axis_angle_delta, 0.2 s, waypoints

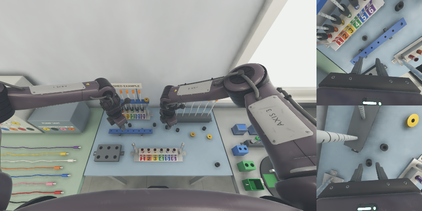R 517 -54 892, 0 0 -100, -86 -50 0, 38. L 476 210 953, 0 0 -100, -71 -71 0, 38. Base. Head 0 52. Camera 132 2 1585, 61 0 -79, 0 -100 0

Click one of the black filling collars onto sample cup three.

right position: 0.1 0.0 -2.1; rotation: 0.64 -0.75 0.17 0.1
left position: 0.0 0.0 0.0
base: 0.0 0.0 0.0
